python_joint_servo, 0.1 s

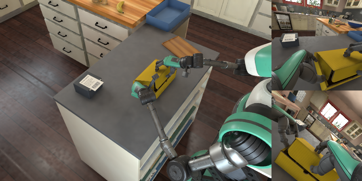R joints 37 36 -40 121 11 -73 44, 538 -94 979, 36 5 -93, 92 15 37, 50, tips 15 13 125, 23 79 126, 6 78 125, -10 41 63, -22 40 57. L joints 33 22 -27 100 42 -61 47, 568 32 943, 1 -67 -74, -100 -2 0, 36, tips 21 -11 126, 16 -80 127, 6 -44 71, -10 -40 63, -21 -39 56. Torso joints 277. Base. Camera 125 715 1871, 39 -52 -76, -81 -59 0
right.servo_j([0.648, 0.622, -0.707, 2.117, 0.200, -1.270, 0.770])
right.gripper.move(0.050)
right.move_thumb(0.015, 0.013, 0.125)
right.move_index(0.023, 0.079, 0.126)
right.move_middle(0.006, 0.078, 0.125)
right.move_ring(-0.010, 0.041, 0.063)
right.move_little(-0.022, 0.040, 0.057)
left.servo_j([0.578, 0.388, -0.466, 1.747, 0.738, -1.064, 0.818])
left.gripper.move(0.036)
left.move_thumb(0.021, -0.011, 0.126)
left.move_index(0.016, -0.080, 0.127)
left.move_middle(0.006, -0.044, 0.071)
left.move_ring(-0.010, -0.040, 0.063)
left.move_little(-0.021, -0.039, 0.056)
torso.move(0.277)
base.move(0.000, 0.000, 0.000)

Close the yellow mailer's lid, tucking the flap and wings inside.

right.servo_j([0.616, 0.635, -0.711, 2.133, 0.183, -1.251, 0.782])
right.gripper.move(0.038)
right.move_thumb(0.015, 0.021, 0.124)
right.move_index(0.023, 0.075, 0.125)
right.move_middle(0.006, 0.075, 0.124)
right.move_ring(-0.010, 0.041, 0.064)
right.move_little(-0.021, 0.039, 0.058)
left.servo_j([0.573, 0.386, -0.472, 1.739, 0.731, -1.053, 0.810])
left.gripper.move(0.051)
left.move_thumb(0.014, 0.000, 0.124)
left.move_index(0.015, -0.093, 0.125)
left.move_middle(0.006, -0.043, 0.073)
left.move_ring(-0.010, -0.041, 0.063)
left.move_little(-0.021, -0.039, 0.057)
